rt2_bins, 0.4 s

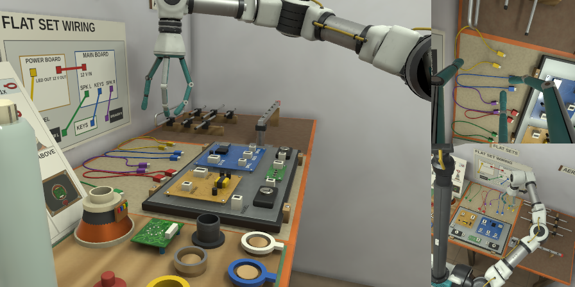R 744 -155 857, 3 4 -100, -96 28 -2, 78, tips 0 -96 200, 17 10 199, -17 10 199. Base. Camera 321 669 1042, 32 -90 -29, -94 -33 1

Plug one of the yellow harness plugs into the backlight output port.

0 151 117 86 121 124 167 142 128 128 128 128 128 128 128 128 128 128 128 128
